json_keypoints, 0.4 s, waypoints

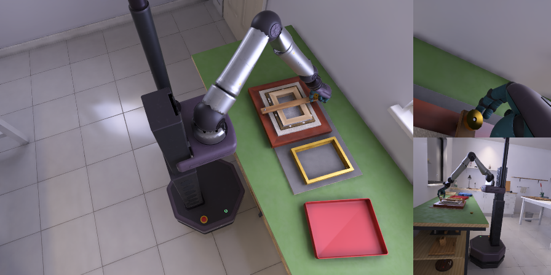R 645 60 911, -3 0 -100, 94 -34 -3, 34, tips 7 23 123, 24 72 125, 6 72 126, -10 40 66, -22 39 59. Base. Camera -83 -459 1989, 12 43 -90, 94 -35 -4
{"arm": {"points": [648.5, 59.5, 1031.3, 619.8, 69.1, 912.1, 670.2, 51.1, 910.6], "thumb": [6.5, 23.4, 123.1], "index": [23.9, 71.7, 125.4], "middle": [6.2, 72.3, 125.5], "ring": [-9.7, 40.2, 66.2], "little": [-21.5, 39.4, 59.4]}, "base": [0.0, 0.0, 0.000]}

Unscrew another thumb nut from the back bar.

{"arm": {"points": [648.8, 68.2, 1036.0, 641.1, 94.7, 916.1, 655.8, 42.5, 915.9], "thumb": [18.2, 21.7, 124.3], "index": [23.8, 71.4, 125.3], "middle": [6.2, 72.4, 125.6], "ring": [-9.8, 40.6, 65.6], "little": [-21.4, 38.9, 59.7]}, "base": [0.0, 0.5, 0.002]}
